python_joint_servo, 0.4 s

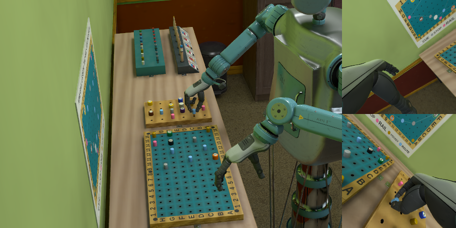R joints -50 65 14 107 23 -24 50, 304 -501 56, 6 -1 -100, 98 -17 6, 3, tips 15 33 124, 16 58 126, 6 44 71. L joints 88 84 -80 129 66 -69 50, 416 344 328, 0 0 -100, -100 0 0, 96, tips 15 12 123, 21 -106 124, 4 -106 125. Torso joints 439. Base. Camera 815 1382 1189, -18 -84 -51, -97 25 -6
right.servo_j([-0.873, 1.141, 0.249, 1.871, 0.404, -0.415, 0.881])
right.gripper.move(0.003)
right.move_thumb(0.015, 0.033, 0.124)
right.move_index(0.016, 0.058, 0.126)
right.move_middle(0.006, 0.044, 0.071)
left.servo_j([1.541, 1.461, -1.402, 2.257, 1.145, -1.207, 0.870])
left.gripper.move(0.096)
left.move_thumb(0.015, 0.012, 0.123)
left.move_index(0.021, -0.106, 0.124)
left.move_middle(0.004, -0.106, 0.125)
torso.move(0.439)
base.move(0.000, 0.000, 0.000)

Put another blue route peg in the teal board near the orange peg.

right.servo_j([-0.865, 1.114, 0.278, 2.065, 0.343, -0.608, 0.938])
right.gripper.move(0.000)
right.move_thumb(0.016, 0.041, 0.122)
right.move_index(0.017, 0.051, 0.123)
right.move_middle(0.006, 0.044, 0.067)
left.servo_j([1.539, 1.461, -1.404, 2.257, 1.143, -1.204, 0.871])
torso.move(0.440)
